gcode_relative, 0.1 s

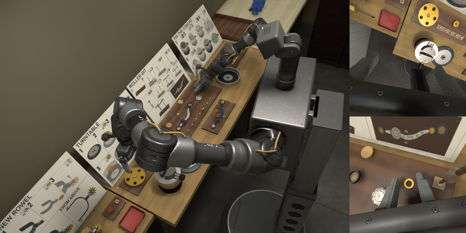R 569 -451 888, 60 22 -77, 35 -94 0, 34. L 549 315 1230, 0 0 -100, 0 -100 0, 110. Base. Camera 34 868 2261, 32 -58 -75, -93 -36 -12

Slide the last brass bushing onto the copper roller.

T1 G91 G1 X0.0 Y0.0 Z-2.6
